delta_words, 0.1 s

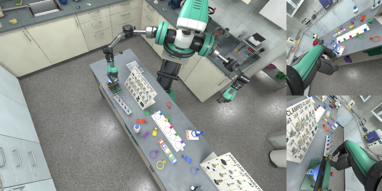R -148 984 694, -1 100 -7, 39 -6 -92, 8, tips 15 30 124, 15 63 126, 6 44 74, -10 40 66, -22 39 60. L 712 893 459, 0 100 0, 62 0 78, 18, tips 15 -31 124, 23 -64 125, 6 -63 125, -10 -40 66, -22 -39 59. Base. Camera 1214, 9 88 46, 99 -10 0

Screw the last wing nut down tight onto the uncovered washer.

R down 1 near 3 tipaway 1 ccw 8 close 1t500500500i500500500m500500499r500500500l501500499 L right 0t500501500i500500500m500500500r500500500l500500500 B500500500
